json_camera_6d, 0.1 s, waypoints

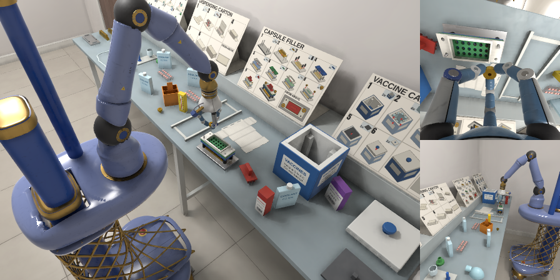R 6 -68 1169, 5 69 72, -33 -67 67, 18, tips 0 -17 146, 15 8 145, -15 9 145. Base. Camera 906, 0 -72 -69
{"arm": {"position": [0.006, -0.068, 1.169], "rotation": [-0.944, 0.271, -0.190, -0.327, -0.670, 0.666], "gripper": 0.018, "thumb": [0.000, -0.017, 0.146], "index": [0.015, 0.008, 0.145], "middle": [-0.015, 0.009, 0.145]}, "base": [0.000, 0.000, 0.000]}

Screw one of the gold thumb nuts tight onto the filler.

{"arm": {"position": [-0.017, -0.050, 1.189], "rotation": [-0.940, 0.243, -0.239, -0.341, -0.659, 0.671], "gripper": 0.004, "thumb": [0.000, -0.002, 0.138], "index": [-0.002, -0.004, 0.134], "middle": [0.002, -0.003, 0.135]}, "base": [0.000, 0.000, 0.000]}
